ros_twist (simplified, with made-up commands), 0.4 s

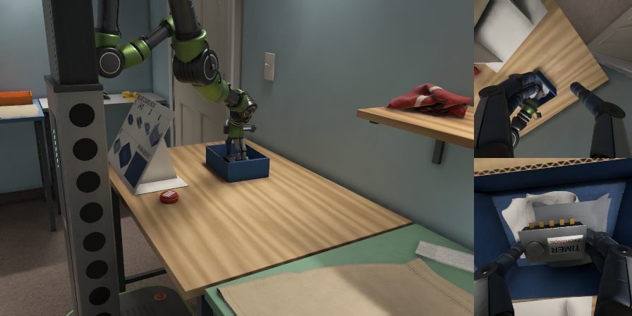R 454 82 46, -1 -1 -100, -9 -100 1, 85, tips 0 -51 145, 12 52 147, -12 52 147. L 376 309 337, 0 0 -100, 76 66 0, 54, tips 0 36 146, 12 -35 147, -12 -35 146. Base. Camera -278 -1198 537, 48 82 -32, 87 -50 3

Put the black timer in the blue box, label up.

right_twist: {linear: {x: 0.000, y: -0.001, z: -0.004}, angular: {x: 0.00, y: 0.00, z: 0.00}}
right_gripper: {position: 0.085}
right_thumb: {thumb_x: 0.000, thumb_y: -0.051, thumb_z: 0.000}
right_index: {index_x: 0.000, index_y: 0.044, index_z: 0.000}
right_middle: {middle_x: 0.000, middle_y: 0.041, middle_z: 0.000}
left_twist: {linear: {x: 0.000, y: 0.000, z: 0.000}, angular: {x: 0.00, y: 0.00, z: 0.00}}
left_gripper: {position: 0.055}
left_thumb: {thumb_x: 0.000, thumb_y: 0.000, thumb_z: 0.000}
left_index: {index_x: 0.000, index_y: 0.000, index_z: 0.000}
left_middle: {middle_x: 0.000, middle_y: 0.000, middle_z: 0.000}
cmd_vel: {linear: {x: 0.000, y: 0.000}, angular: {z: 0.000}}
